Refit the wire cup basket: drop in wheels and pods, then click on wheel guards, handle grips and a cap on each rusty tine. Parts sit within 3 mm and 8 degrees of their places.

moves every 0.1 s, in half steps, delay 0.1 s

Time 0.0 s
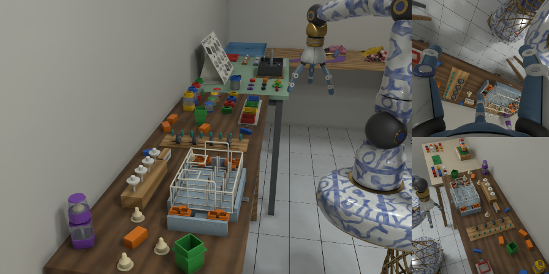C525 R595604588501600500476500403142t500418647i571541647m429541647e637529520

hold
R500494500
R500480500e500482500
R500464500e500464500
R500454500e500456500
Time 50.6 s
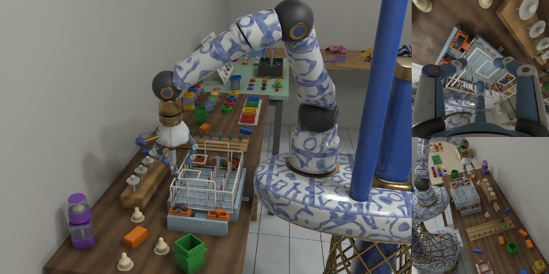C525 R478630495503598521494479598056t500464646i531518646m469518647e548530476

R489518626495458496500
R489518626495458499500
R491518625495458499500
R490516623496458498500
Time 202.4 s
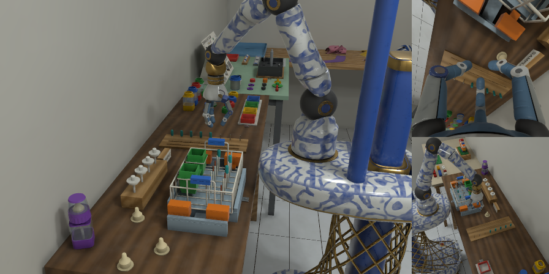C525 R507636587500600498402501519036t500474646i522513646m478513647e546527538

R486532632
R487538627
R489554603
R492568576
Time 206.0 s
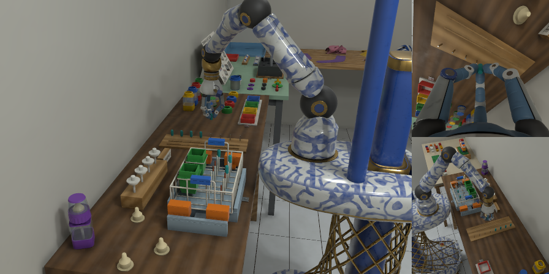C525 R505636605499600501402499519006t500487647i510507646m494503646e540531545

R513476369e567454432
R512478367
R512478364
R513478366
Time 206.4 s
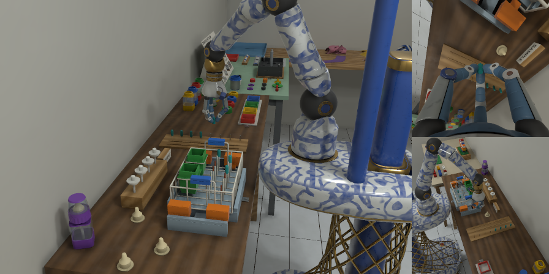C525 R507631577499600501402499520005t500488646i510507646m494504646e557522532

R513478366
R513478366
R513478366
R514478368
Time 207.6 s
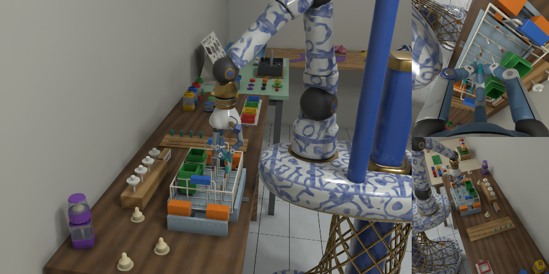C525 R514632504500600500402500519005t500487646i510507646m494503645e574517525

R502530499
hold
R500500500t500508497i491490494m504498498
hold
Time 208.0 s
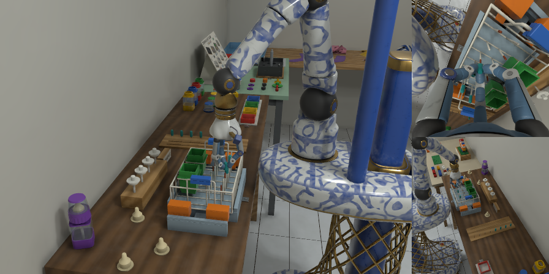C525 R514637504500600500402500519005t500487647i510506646m494503646e570519520

Rt500508496
hold
hold
R498508501500500496500
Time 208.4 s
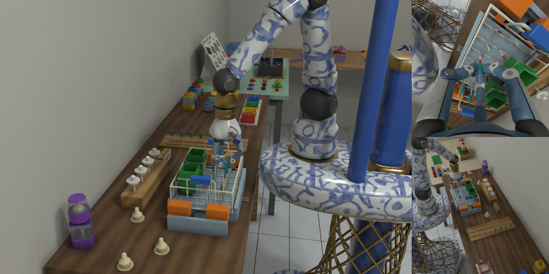C525 R514638504500600499402500519006t500487647i511506646m494503646e570519520

R497516502498500492500e479508475
R496518500
R500518500499500498500
R503522501
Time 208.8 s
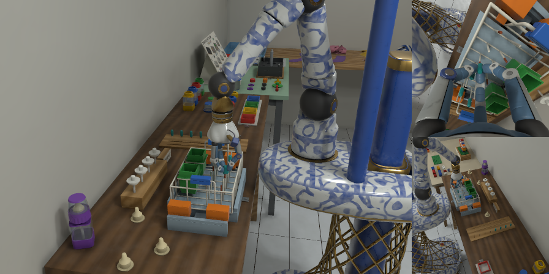C525 R513641504504600498402504519006t500487647i511506646m494503646e566520516

R501522502
R500514500
hold
R500500500
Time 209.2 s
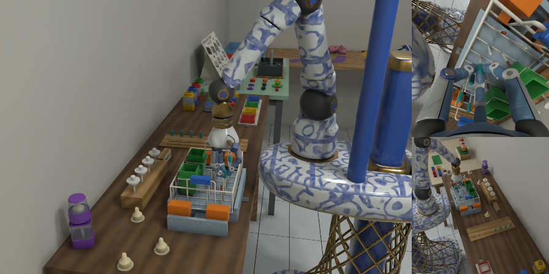C525 R513644504504600498402504519006t500487647i511506646m494503646e564521515

hold
hold
hold
Rt500505498i495495497m502498499
Rt500499500i499500500m501500500
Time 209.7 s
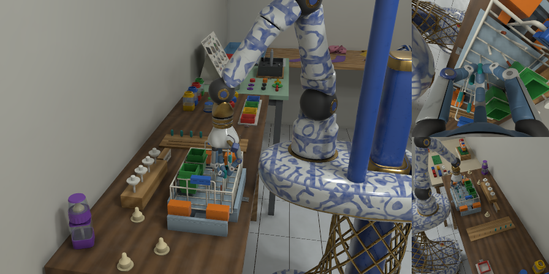C525 R513644504504600498402504519006t500487647i511506646m494503646e564521515

Ri501500500m499501500
Rt500499500i501500500m499501500
Rt500498499i502501499m498501499
Rt500497500i503501500m498502500
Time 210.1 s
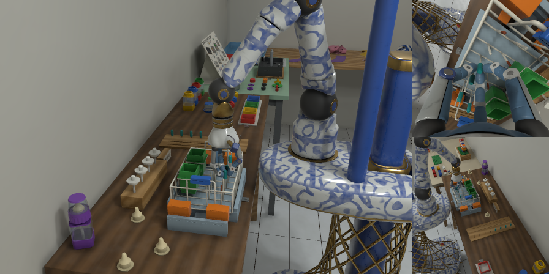C525 R513644504504600498402504519010t500484647i512507646m492504646e564521515

Rt500494500i506503500m492505500
Rt500497500i504502500
Rm494504500
hold
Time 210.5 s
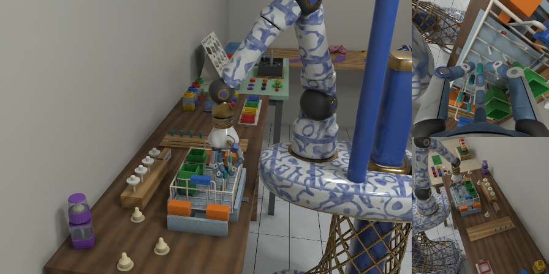C525 R513644504504600498402504519021t500480647i516510646m485508646e564521515

hold
hold
R502482499502500503500t500505500i497498501m503498501
R504470495505500509500
R505478497t500505500i496498500m504497500
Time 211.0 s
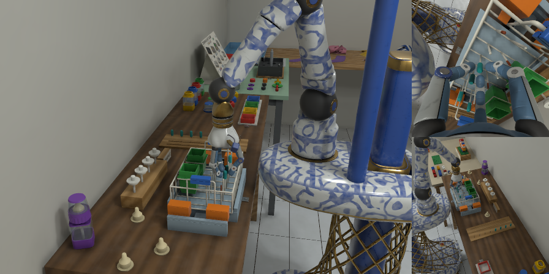C525 R513643504503600499402503519022t500481647i516509647m484510647e566520515

R502492499t500505500i495497500m505497500
Rt500505500i495497500m505497500
Rt500505500i495497500m505497500
R500500500t500505500i494497500m506497500
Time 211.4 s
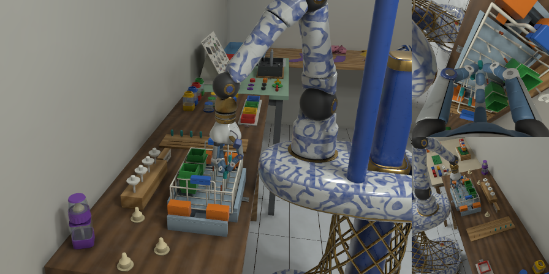C525 R514640503500600501402500519009t500488647i511506647m489506647e569519517

Rt500505500i494497500m506497500
Rt500502500i498499499m503499499
R500500500t500505498i494496496m507496496
R500508500t500506497i493496496
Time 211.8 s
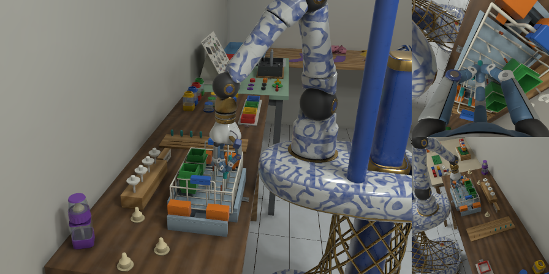C525 R514640503500600501402500519000t500492648i507504648m493504648e569519517

R500516500
R501522502
R501526502t500507497i491494495m509494495
R498526501
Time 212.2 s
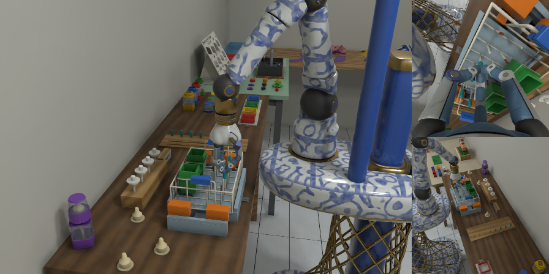C525 R514641503500600500402500519000t500494646i506505647m494505647e568520516

hold
hold
R500502500t500504498i493495496m507495496
R500478500t500494500i503500498m497500498
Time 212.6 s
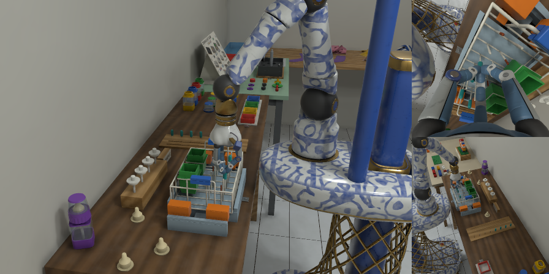C525 R514641503500600500402500519000t500494646i506505647m494505647e567520516

R500444500501500502500t500484500i513506499m487507499
R499412507t500482500i516509500m484509500
R495406535i513508501
R486418565
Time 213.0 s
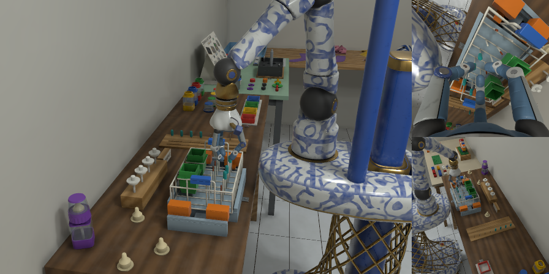C525 R514628505499600500402499519027t500477646i518510646m482510646e575517524

R482460593
R478500611
R478524619
R478530623
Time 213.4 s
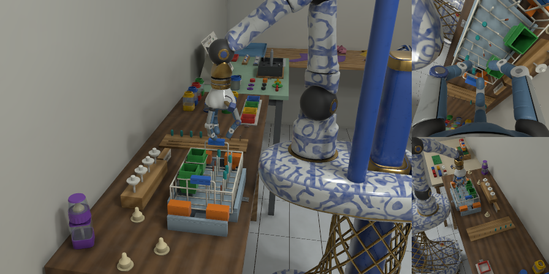C525 R509623528500600500402500519036t500474646i522513646m478513647e578516533

R478532623
R477534621
R477534621e423520475
R478534623
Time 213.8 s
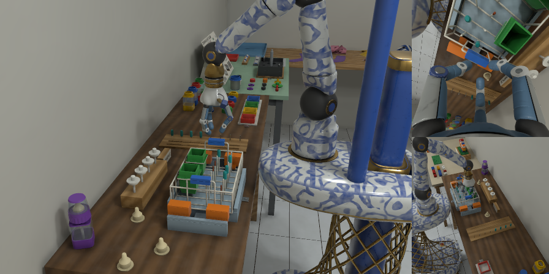C525 R506629551500600499402500519036t500474646i522513646m477513647e570518529

R478534623
R479534625
R478534623
R478534623
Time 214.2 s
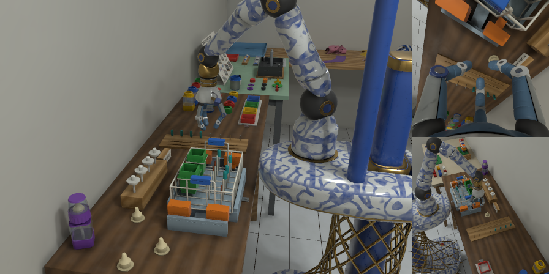C525 R501636577500600500402500519036t500474646i522513646m477513647e551524530

R479534620
R480534622
R480534619
R480536615e449562573
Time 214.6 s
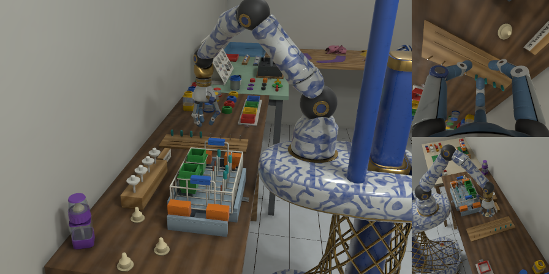C525 R496644606501600500402501519036t500474646i522513646m477513647e532538548

R482544602
R485550580
R491548549
R496540521
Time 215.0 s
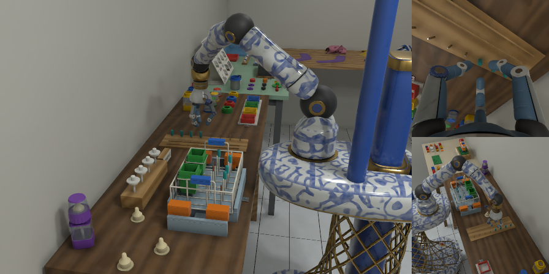C525 R494654623501600500402501519036t500474646i522513646m477513647e525550560

R499524505
R501508502501502502500
hold
hold
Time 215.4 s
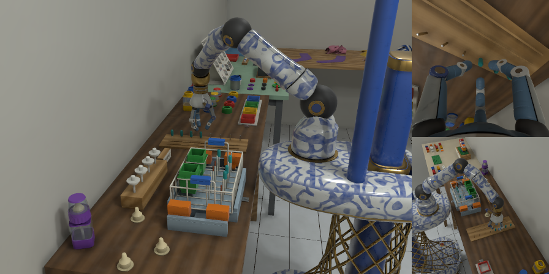C525 R493657624500600500402500519036t500474646i522513646m477513647e524552562

hold
R500516500t500505500i496498500m505497500
R498530501500498500500
R498534501t500505500i496498500m505497499
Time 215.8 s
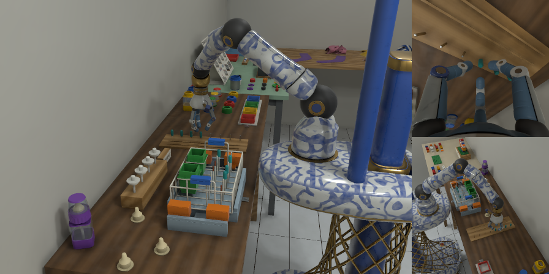C525 R493660624500600500402500519029t500478646i520512647m481511647e524553563

R500528500t500505500i496497500m505497499
R500518500t500505500i496497500m505497500
Rt500505500i496497500
R500500500t500505500i495498500m504498500
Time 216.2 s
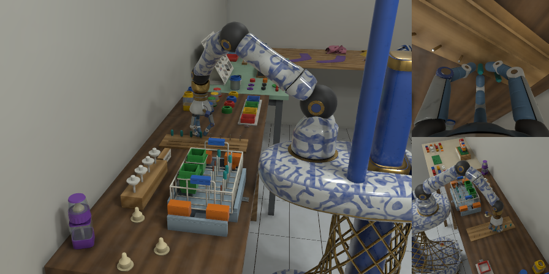C525 R493664624500600500402500519019t500483647i516509647m485508647e523555564

Rt500505500i495498500m505497500
Rt500505500i495498500m505497500
Rt500501500i495497500m505497500
Rt500499500i500499500m505497500
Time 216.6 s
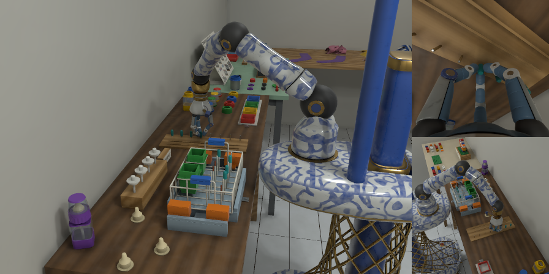C525 R493664624500600500402500519009t500488647i512507647m490506647e523555564

Rt500502499i497498498m502499499
R500500500499500498500t500508497i492495496m507497496
Rt500511495i488493493m510495493
Rt500509496
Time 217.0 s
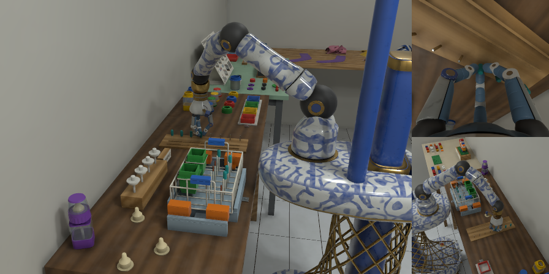C525 R493664624500600500402500519007t500488647i511507647m492504647e523555564

hold
R500496500
R500478500
R501454497
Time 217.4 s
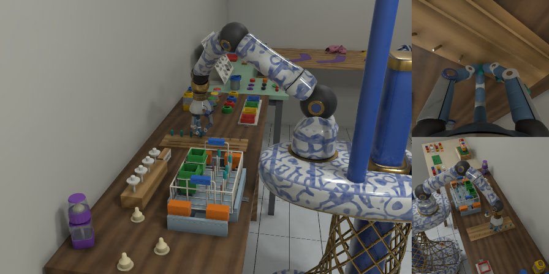C525 R493663624500600500402500519006t500489647i511507647m492504646e523555564

R502428487
R505412472e522450458
R508416440
R511432406t500510495i487492492m511495493
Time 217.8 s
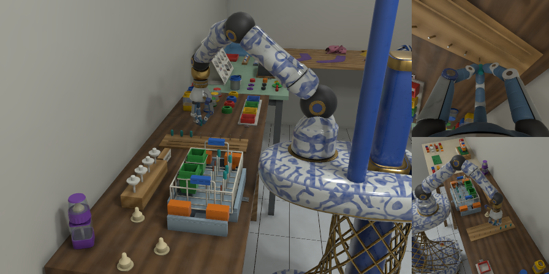C525 R494645617500600500402500519006t500489647i511507647m492504646e528543554

R515448385t500511494i486491491m513494492
R519462379i485490491
R518468375
R517470373i486490491
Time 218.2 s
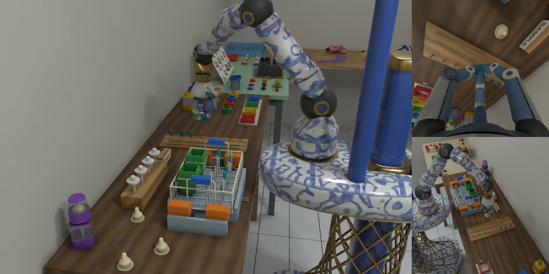C525 R497637595499600501402499519006t500489646i511507647m492504646e537533542

R518470375e570460442
R518468375e576464452
R518468375e581468468
R518470375
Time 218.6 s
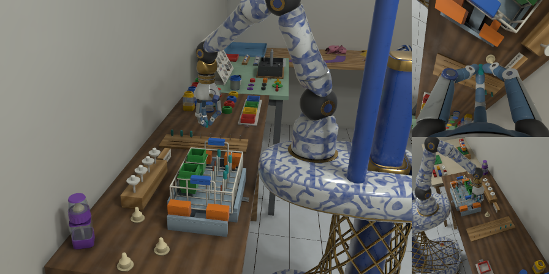C525 R500630568499600501402499519006t500489646i511507647m492504646e553523529

R518470375
R517470373
R518480375
R518498382
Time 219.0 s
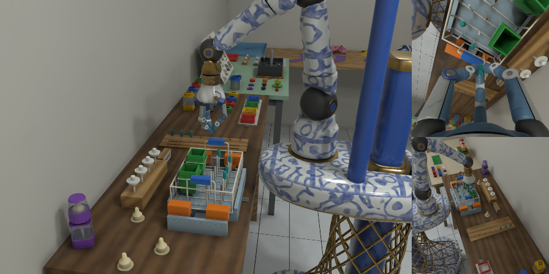C525 R505624538500600501402499519006t500489646i511507647m492504646e573517529

R514532407
R509562439
R504564470
R501550490
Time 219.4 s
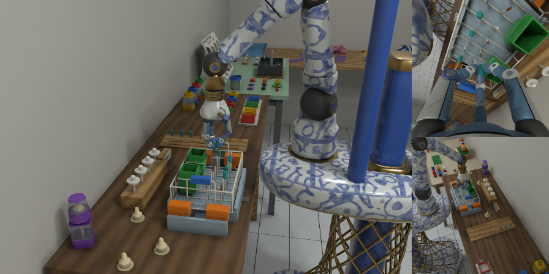C525 R506632523500600501402500519006t500489646i511507647m492504646e571518524

R502528499
Rt500509496i488491493m511496494
Rt500507497i490492494m509497496
hold
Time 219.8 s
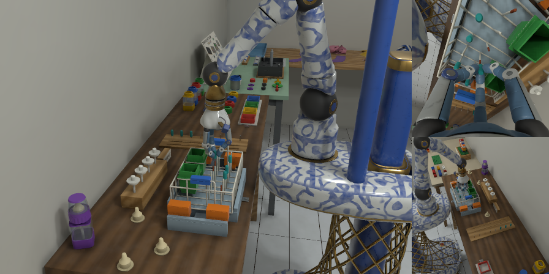C525 R507637523500600500402500519006t500489646i511507647m492504646e566519521

Ri489492493m509497495
hold
hold
R501508502497500499500
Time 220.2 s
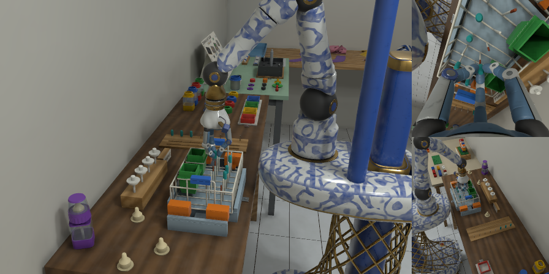C525 R507637523500600500402500519006t500489647i511506647m492504646e566519521

R502516503494500501500
R501520502
R501518502
R500520500
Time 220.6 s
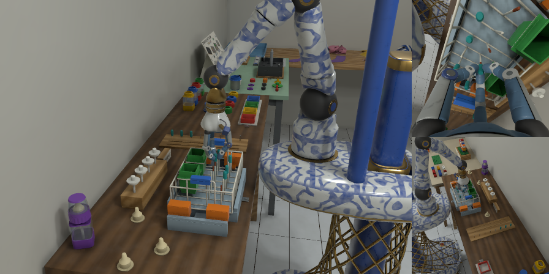C525 R507641523500600497402500519006t500489647i511506647m492504646e565520520

R500522500
R501514502
hold
hold
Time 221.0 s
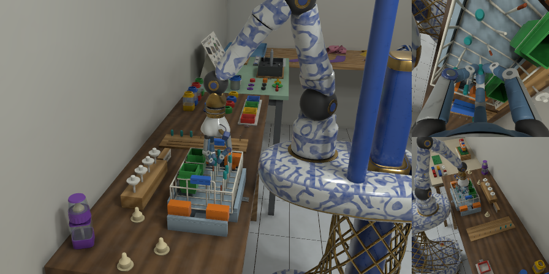C525 R507644523499600497402500519006t500489647i511506647m492504646e562521519

hold
Rt500506497i491495495m507498497
R500500500t500502499i497498499m502499499
Rt500499500i501500500m499500500
Rt500499500i501500500m499501500
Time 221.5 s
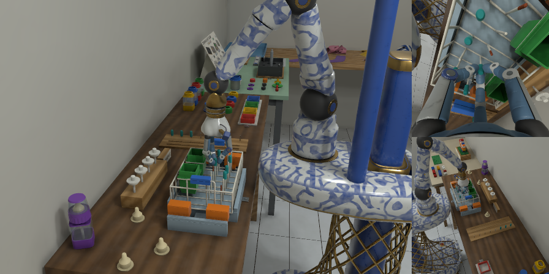C525 R507644523499600497402500519008t500488647i512507647m491505647e561521519

Rt500498500i502500500m499501500
Rt500498500i502501500m498501500
Rt500494500i504503500m494503500
Ri504502500m493504500
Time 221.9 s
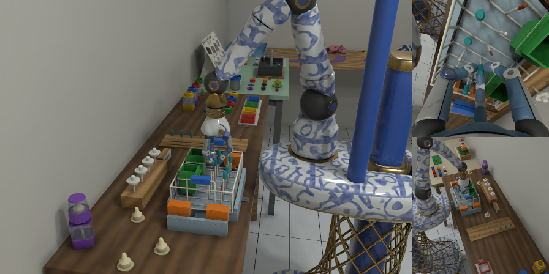C525 R507644523499600497402500519013t500485647i514508647m490506647e561521519

Ri502501499
hold
hold
hold
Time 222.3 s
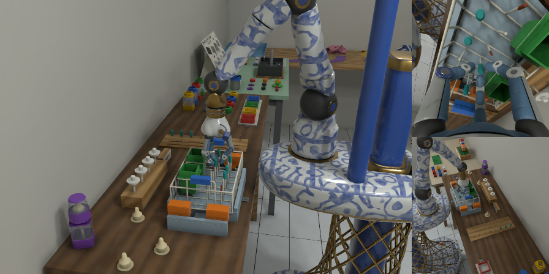C525 R507644523499600497402500519022t500481647i516509647m483509647e561521519

R499482498502500499500t500504500i498499500m503499500
R497468499506500499500t500506500i496498500m505498500
R497476499t500506500
Rt500506500i496498500m505497500
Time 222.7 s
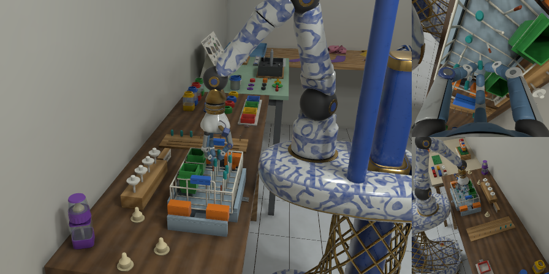C525 R507640523500600500402500519016t500485647i514508647m486508647e564520519

Rt500506500i496498500m505497500
Rt500506500i496498500m505497500
Rt500506500i496497500m505497500
Ri496497500m505497500
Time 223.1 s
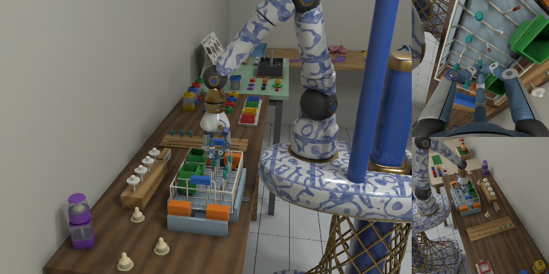C525 R507640523500600500402500519002t500493647i509505647m492505647e564520519

Rt500503499i495497500
Ri495497500m504497499
R500508500t500506497i495497497m507496496
R500516500t500505497m506496496
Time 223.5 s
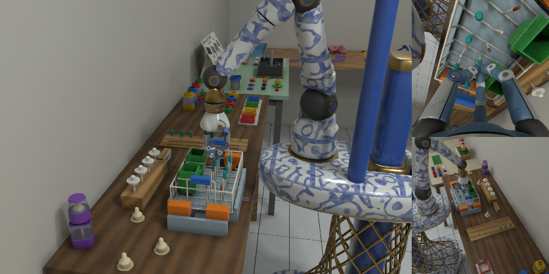C525 R507641523500600500402500519000t500494648i507504648m493504648e564520519

R500520500t500510496i492495494m510494494
R500526500i492495495e482510480
R498526501
hold
